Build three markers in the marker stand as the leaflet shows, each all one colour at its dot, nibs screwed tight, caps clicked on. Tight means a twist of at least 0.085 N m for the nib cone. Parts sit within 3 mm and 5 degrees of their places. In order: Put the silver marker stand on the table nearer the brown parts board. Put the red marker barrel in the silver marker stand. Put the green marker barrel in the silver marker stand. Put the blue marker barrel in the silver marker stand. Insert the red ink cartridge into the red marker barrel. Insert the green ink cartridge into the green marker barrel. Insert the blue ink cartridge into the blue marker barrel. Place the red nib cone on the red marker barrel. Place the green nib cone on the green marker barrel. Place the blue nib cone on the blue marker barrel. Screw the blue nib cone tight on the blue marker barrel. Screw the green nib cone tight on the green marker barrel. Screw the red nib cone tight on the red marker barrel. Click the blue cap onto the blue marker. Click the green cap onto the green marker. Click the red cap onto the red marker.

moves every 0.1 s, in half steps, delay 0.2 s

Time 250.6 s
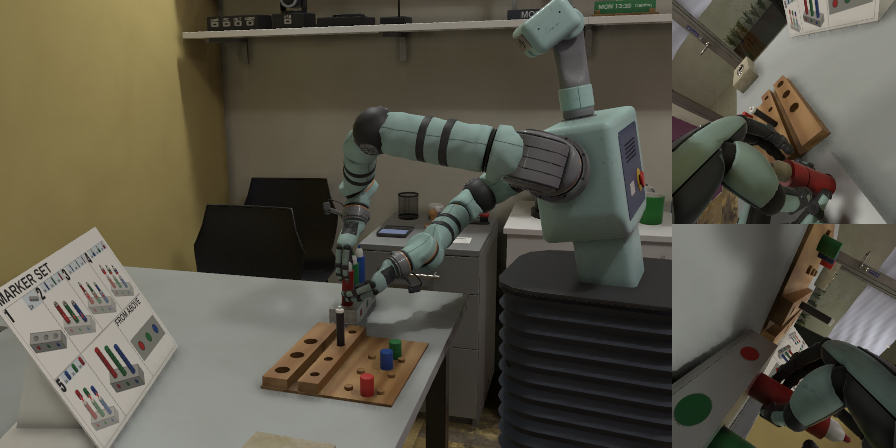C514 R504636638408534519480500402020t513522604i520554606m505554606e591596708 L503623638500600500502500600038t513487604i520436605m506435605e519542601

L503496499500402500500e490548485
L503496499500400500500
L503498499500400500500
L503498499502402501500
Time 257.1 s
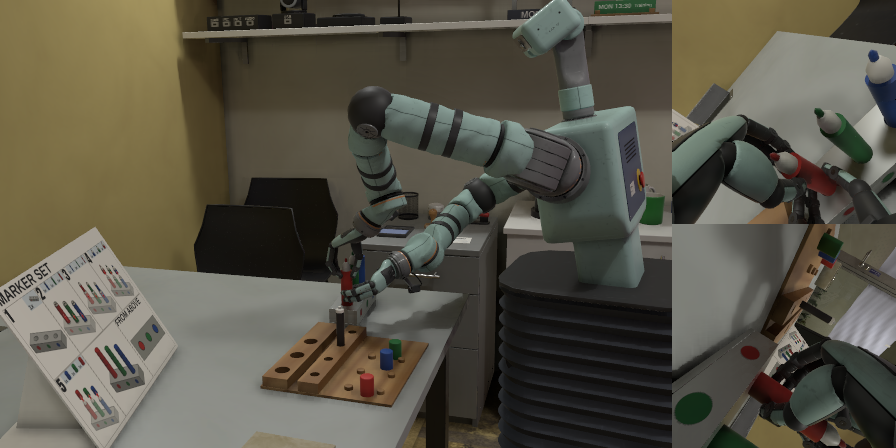C514 R504636638408534519480500402020t514521605i520554606m504552605e591596708 L502624638499600499590500456013t510475603i519445605m504453603e517529574

L504498502501504498500t504490497i499513496m500504499
Lt508491497i499509497m500504499
Lt508490497i499509497
Rt499517496i499492497m500496498 Lt507490497
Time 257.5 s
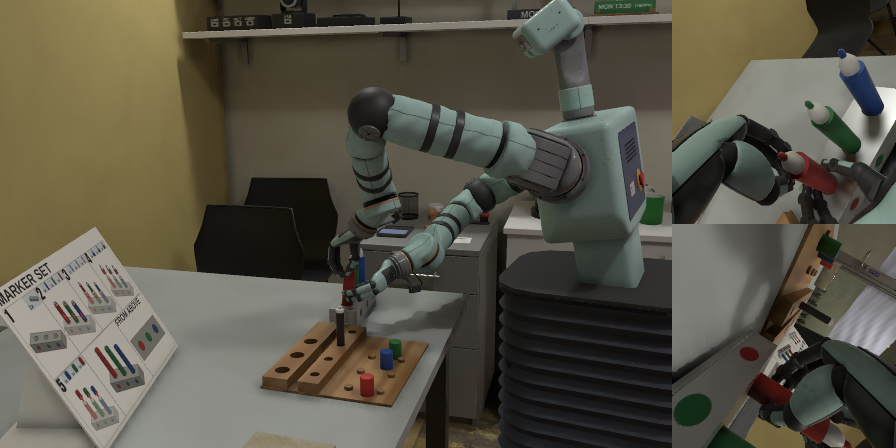C514 R504636638408534519480500402019t514520605i520553605m504552605e591596708 L502624638500600500585500448001t506467601i519449604m505456602e517529571

Rt500506499i500497499m500499499 L505496503t506497500i500504499m500497501
Rt500499500i500501500m500501500 Lt506510503i500494501m501487503
Rt500499500i500502500m500501500 Lt505519503i501487501m501481503
Rt500499499i500502500m500502500 Lt506520503i500486500m501482502
Rt500499499i500503500m500503500 Lt506518502i500490500
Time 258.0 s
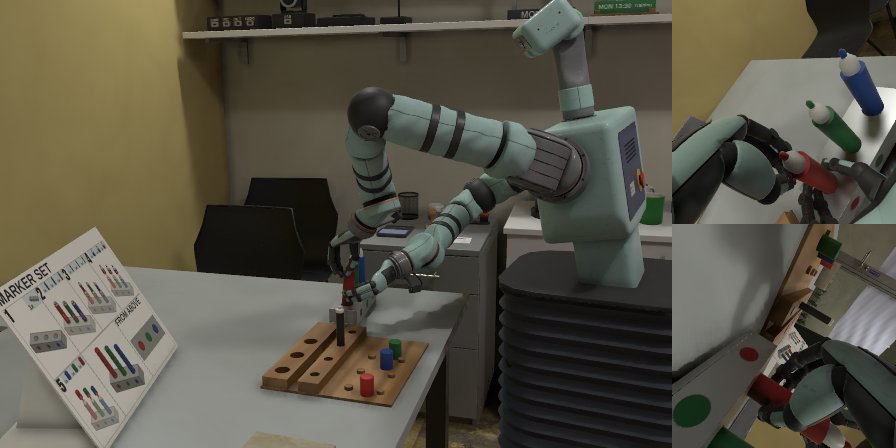C514 R504636638408534519480500402022t514518605i520554605m504553605e591596708 L502623638500600500585500448008t508469602i520447605m505450604e517529571

Rt500496499i500507500m500508500 L502496501499492502500t503508500i500496500m500495500
Rt499495500i500508500m500509500 L502496501500454500500t500502500
Rt499498500m501507500 L502498501500414500500t499498500
L504498502499398502500i500501500
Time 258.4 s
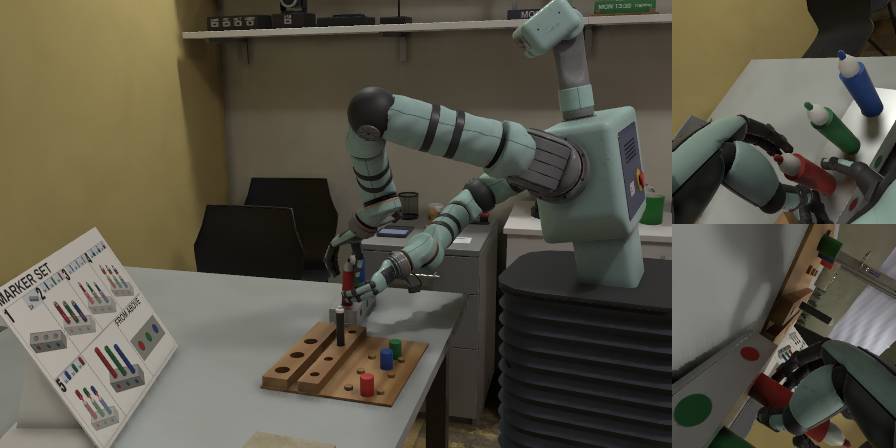C514 R504636638408534519480500402030t514516604i520559605m504558605e591596708 L502623638500600500589500454040t514488604i520435605m506436605e517529574

L504498502499394502500
Rm500501500 L504498500500392500500
L504498500500400500500
L504496500499438502500
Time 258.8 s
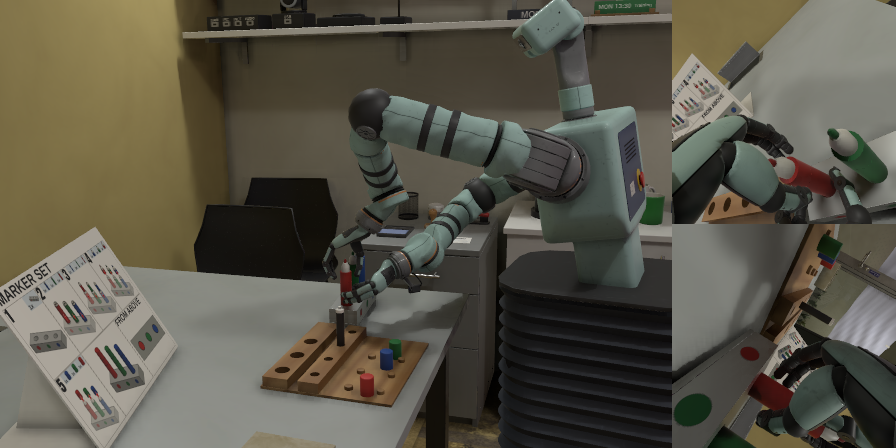C514 R504636638408534519480500402036t513514604i521563605m505563605e591596708 L502624638500600500596500529038t513486605i520435605m506435605e518532590

hold
hold
hold
L503498499
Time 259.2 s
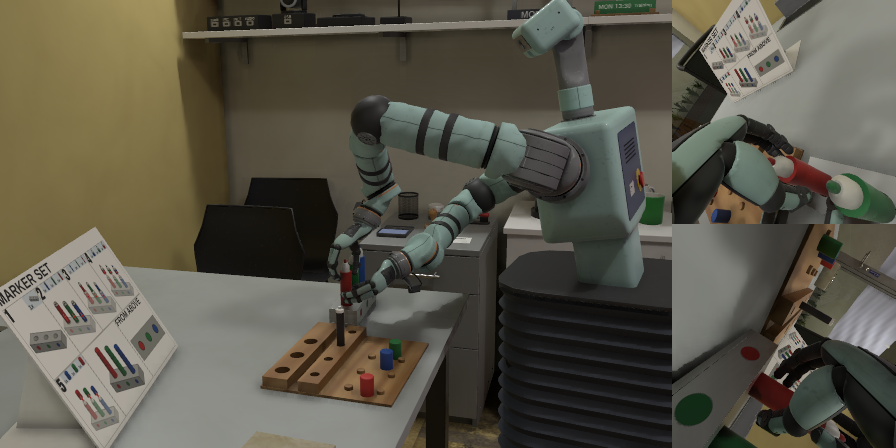C514 R504636638408534519480500402036t513514604i521563605m505564605e591596708 L502624638500600500578500562038t513486605i520436605m506435605e519534595

hold
L501500498
hold
hold
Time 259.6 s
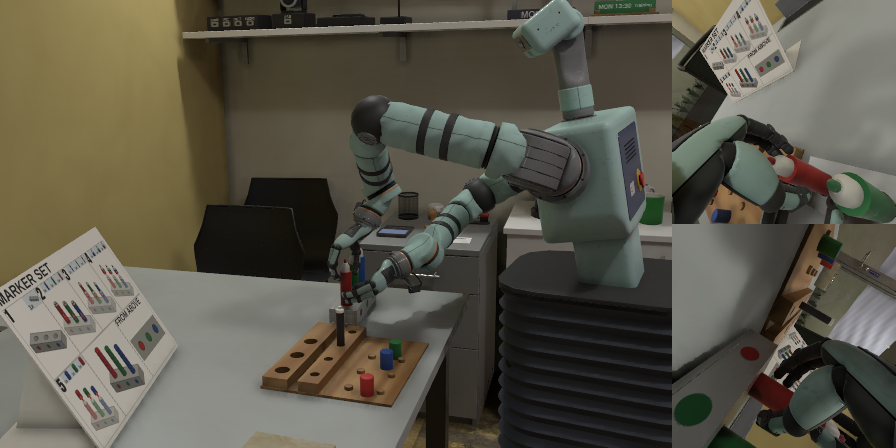C514 R504636638408534519480500402036t513514604i521563605m505564605e591596708 L502624638499600500578500562038t513486605i520436605m506435605e519534595

hold
Rt500505500i499495500m500496500 L502494501t500495500i500505500m500505500
L501494503
Rt500505500i500495500m500496500 Lt500495500i500505500m500505500
Rt500504500i500495500m500496500 L502496501500504500500t500495500i500505500m500505500
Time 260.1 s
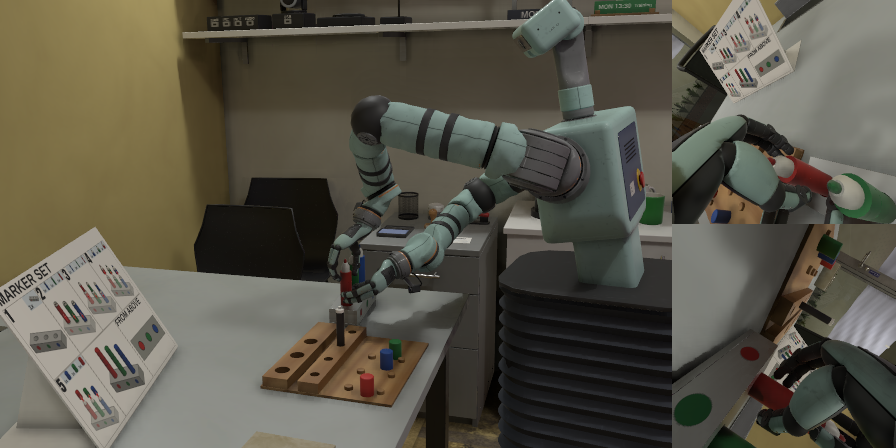C514 R504636638408534519480500402030t513517604i520560605m505561605e591596708 L502624638499600500578500562032t513483605i520439605m506439605e519534595

Rt500504500i500495500m500496500 L503496499500532500500t500495500i500505500m500505500
Rt500504500i500495500m500496500 L501498498500562500500i500505500m500505500
Rt500502500i500500499m500496500 L501498498500570500500t500495500i500506500m500505500
Rt500499500m500498501 L504496497500564500500t500499500i500502500m500501500
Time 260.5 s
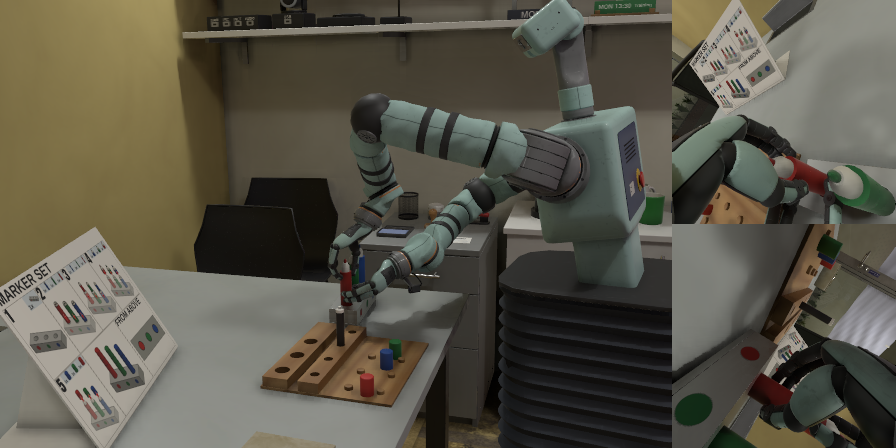C514 R504636638408534519480500402023t513521605i520556606m505557605e591596708 L502624639500600500591500541022t513479605i520444606m506444605e518532591

Rt500508498i499495499m500498499 L503496499500538500500t500491498i499504499m500503499
Rt501517495i499491498m500494497 L503498499500512500500t501483494i498507497m500506497
Rt502523492i498488497m500491495 Lt501477492i498510496m499509496
Rt502521493 L502496501i498511496
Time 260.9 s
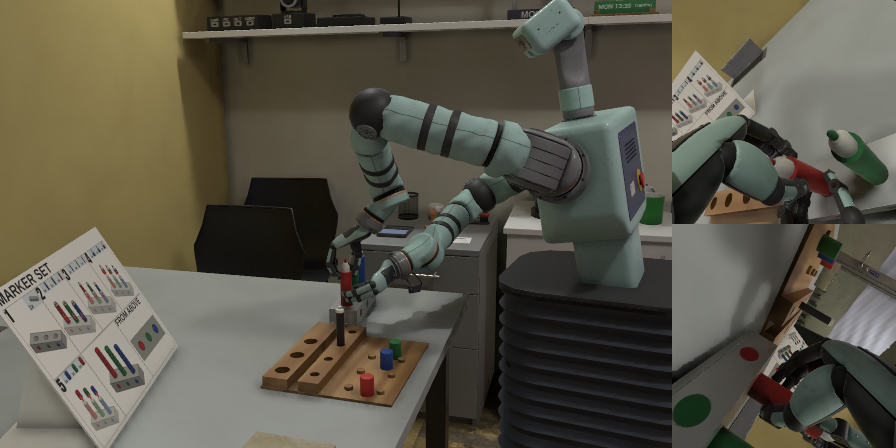C514 R504636638408534519480500402021t513522604i520555605m505556605e591596708 L502624638500600500599500511019t514477605i520445606m506445605e518530586

Ri498488497m500490496 L502496501500504500500i498512497m499510496
L503496499500526500500
L501496498500550500500
L501496498500562500500
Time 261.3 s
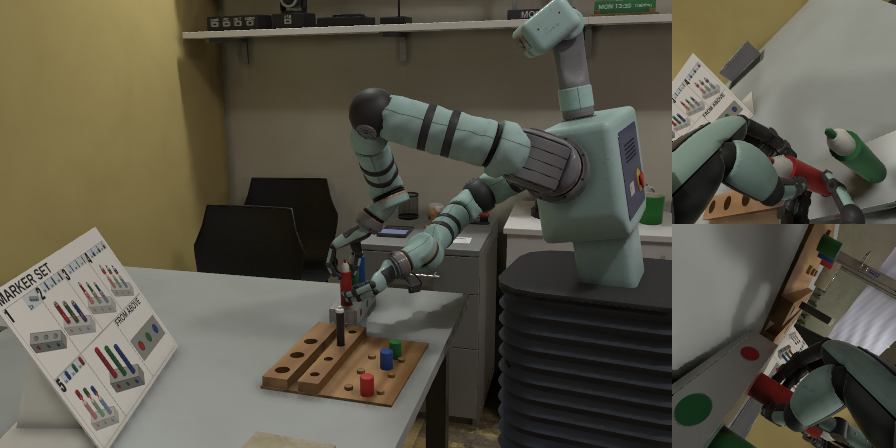C514 R504636638408534519480500402019t513523604i519555605m505556605e591596708 L502624638500600500600500502018t514476604i520446606m504446605e518530584

L503496499500560500500
L503496499500536500500t497479493i499513496
hold
Lt493480493m501508497
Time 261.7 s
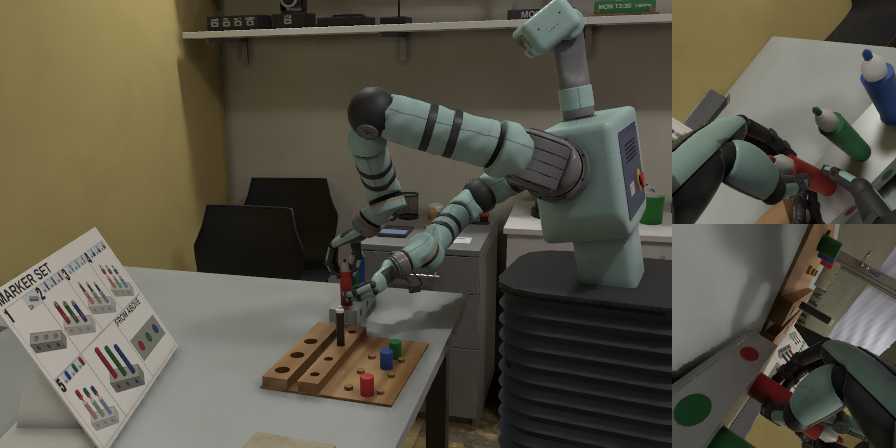C514 R504636638408534519480500402019t514523604i519555606m506556605e591596708 L502624638499600499593501464017t518475604i519445606m504447605e517529576

hold
hold
hold
L502496501
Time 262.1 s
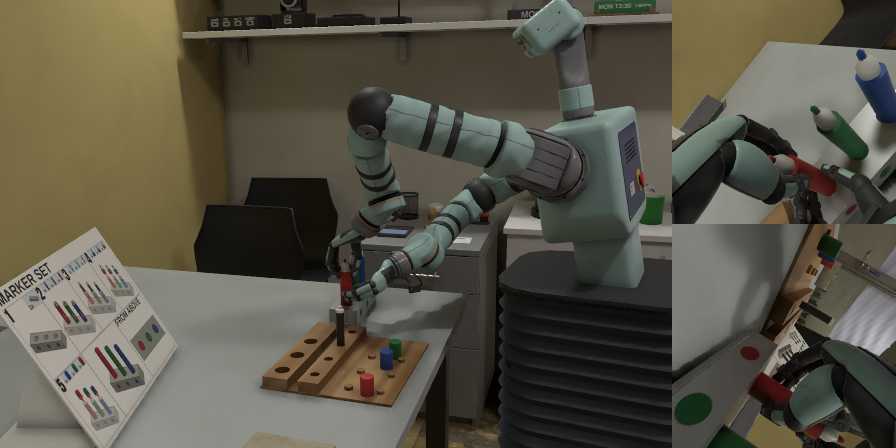C514 R504636638408534519480500402019t514523604i519555606m506556605e591596708 L502624638499600500593500464017t516476604i520445606m505447605e517529575

Lt494480492
Rt500519494
hold
hold
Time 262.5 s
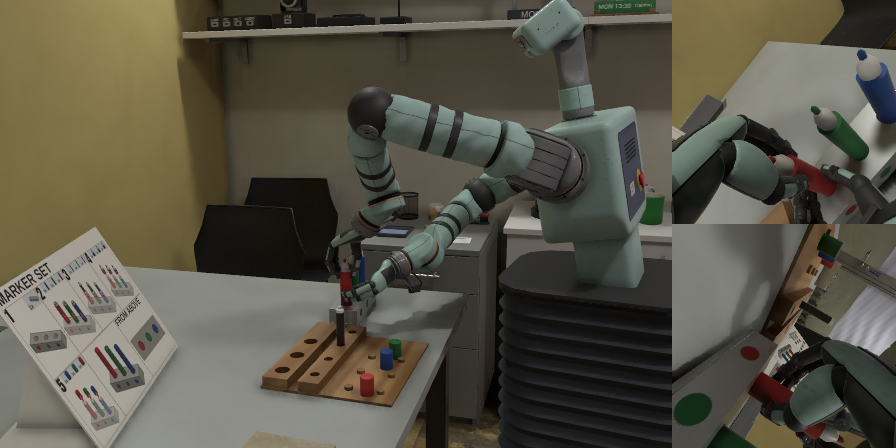C514 R504636638408534519480500402019t514523604i519555606m506556605e591596708 L502624638499600500593500464017t515476604i520446606m505447605e517529575

Rt500510497i500493498m499495498 L502494501t497489497i499506498m500504498
R504496500t501500500i500499500m500499500 Lt501500500i500499500m500501500
Rt500499500i500501500m500501500 Lt500501500m500499500
R507496499t500499500i500502500m501502500 L503492499500500500500t500501500i500498500m500498500
R523492496t500499500i500502500m500503500 L503478499500492500500t499501500i500498500m500497500
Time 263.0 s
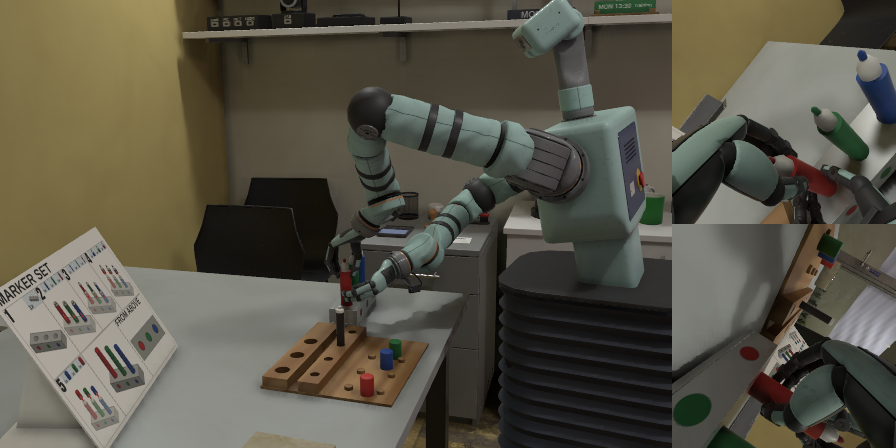C514 R504636638408534519480500402021t514522604i520556606m505556605e591596708 L502624638500600500593500464019t515477605i520445606m505446605e517529575

R541488493t500498500i500503500m500503500 L504464500500484500500t499502500i500497500m500497500
R550484491t500492500i500509499m500508500 L504452500500478500500t499508500i500492500m500492500
R556482489t499490500i500510499m500509500 L504444500500472500500t498508500m500492500
R561482488t499492500 L502444501500474500500t498506500m501494500
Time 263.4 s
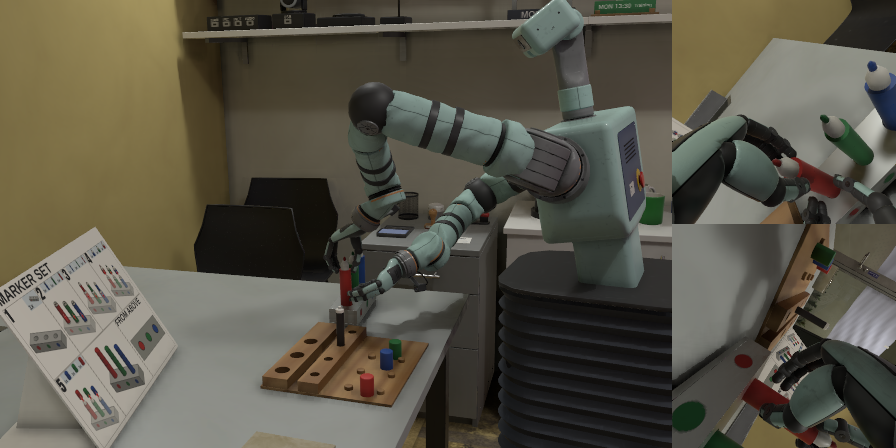C514 R510634637408535519480500402026t514520604i520559606m506559605e593597711 L502618638500600500596500472024t515479605i521442606m505443605e519525575

R567482486e519510515 L502452501500472500500t498502500
R568482487e520510513 L503472499500450500500i499499499
R568484487e522514510 L502490501498428499500
R559484489e519514506 L501496503498418499500
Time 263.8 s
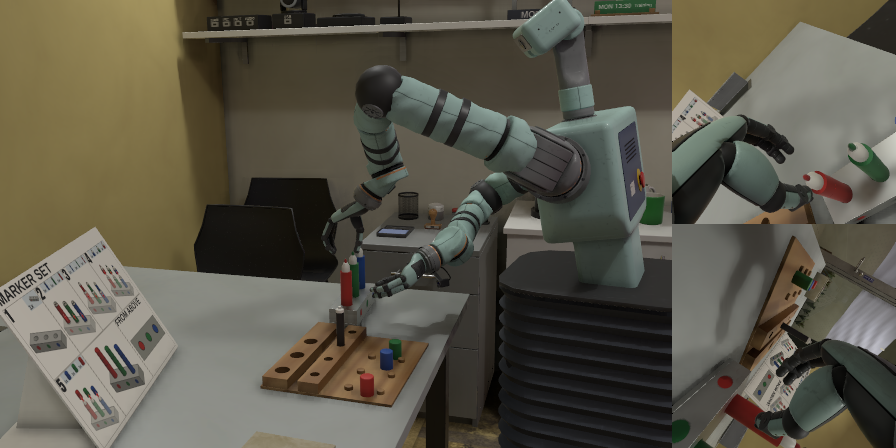C514 R524631634408534519480500402043t513511604i520568605m506567605e598599714 L502608638500600501600500496038t513486605i520435606m505436605e521519579

R546488491e514514503 L502498501499414502500
R526492494e506508501 L503498499499416502500
L503498499500416500500
L503498499500416500500
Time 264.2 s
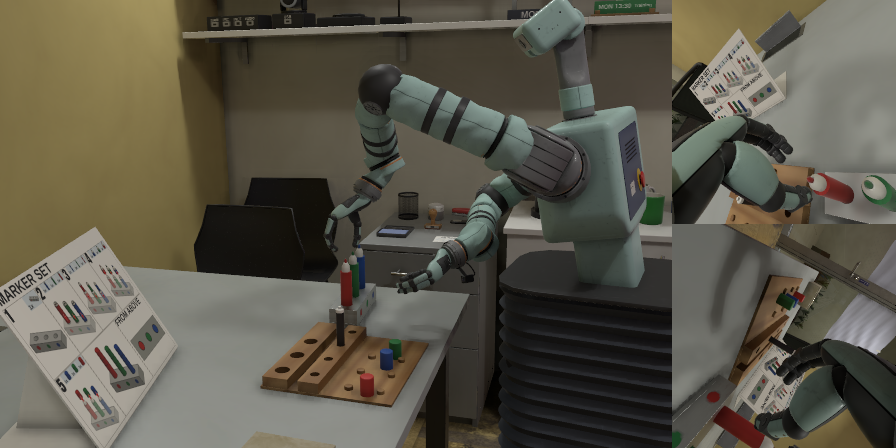C514 R535628632408535519480500402044t513511604i520568605m506568605e601602715 L502607639500600500583500556038t513486605i520435605m506436605e522522591

Ri500499500 L503498499497422501500
L503498499499454502500
L503498499500486500500
R503496499
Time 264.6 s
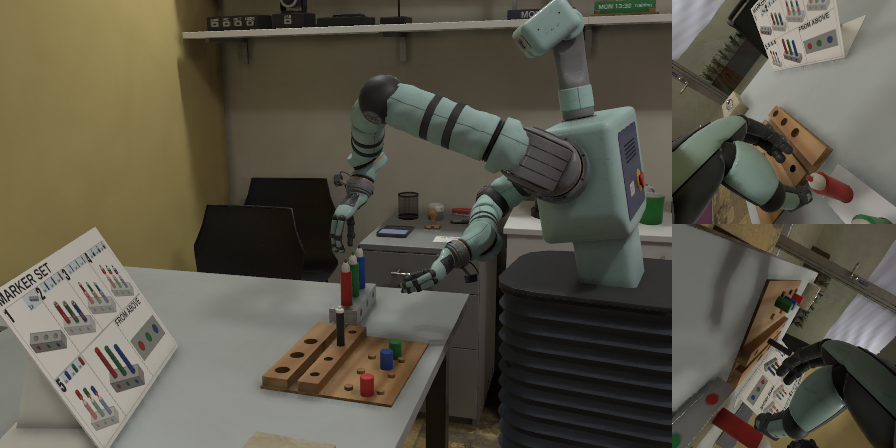C514 R535628631408534519480500402044t513511604i520568605m506568605e601602715 L502607639500600500537500593038t513486605i520435605m506436605e523526598

hold
hold
hold
R501498498
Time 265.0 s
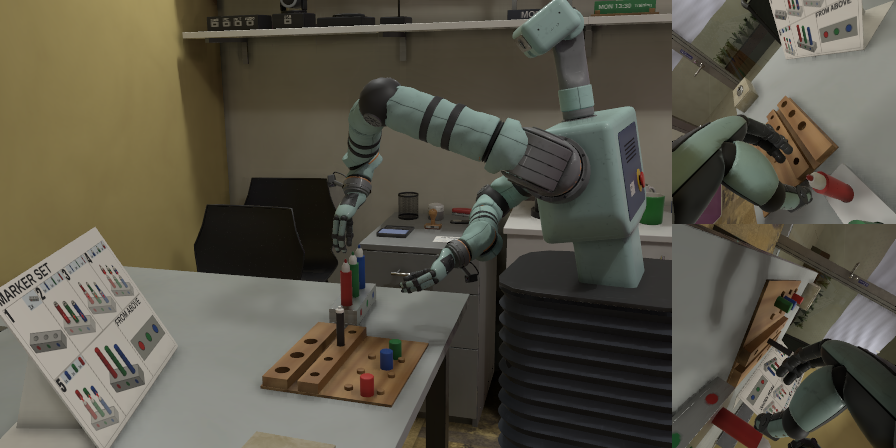C514 R536628632408534519480500402044t513511604i520567605m506568605e601602715 L502607639500600500535500594038t513486605i520435605m506436605e523526598

hold
R501498498
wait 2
L506494481500490500500i500501500
L514492458500478500500
L522494430500472500500
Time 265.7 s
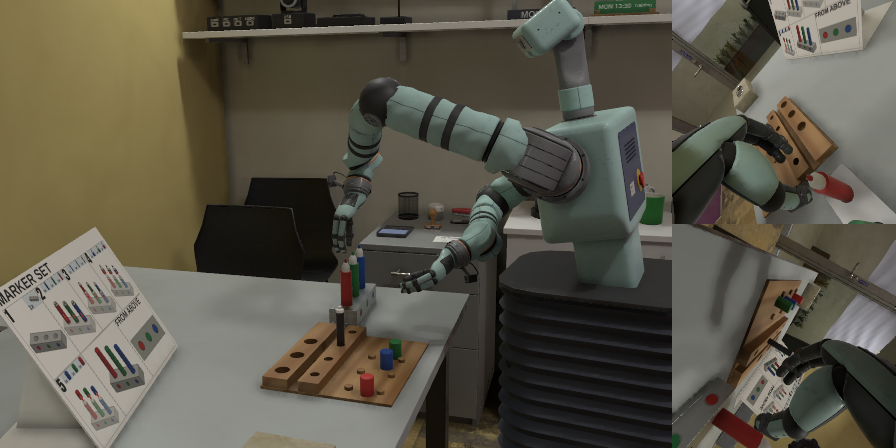C514 R535628631408534519480500402044t513511604i520567605m506568605e601602715 L502607638500600500534500594038t513486605i520435605m506436605e522526597

L527498408500468500500
L530504400500468500500
L530508400500470500500
L531510401498472499500
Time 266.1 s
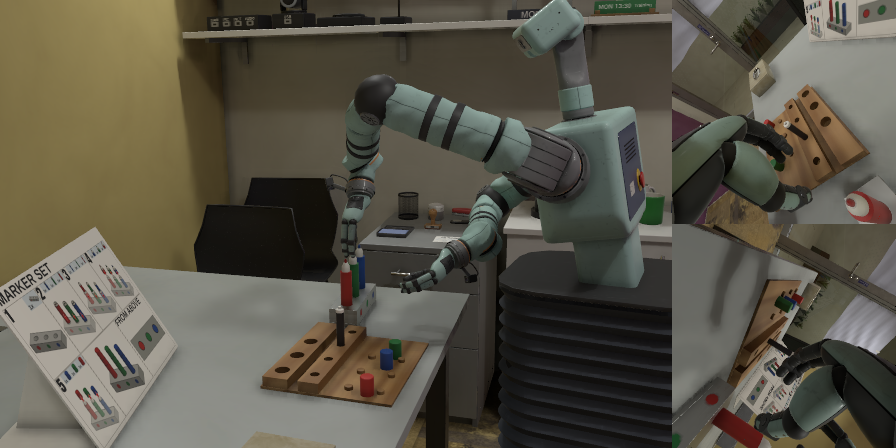C514 R535628631408534519480500402044t513511604i520567605m506568605e601602715 L507607621499600500512500599038t513486605i520436605m506436605e519524581

L530516403498472499500
L530522403498472499500
L530526403498472499500
L527534408498472499500
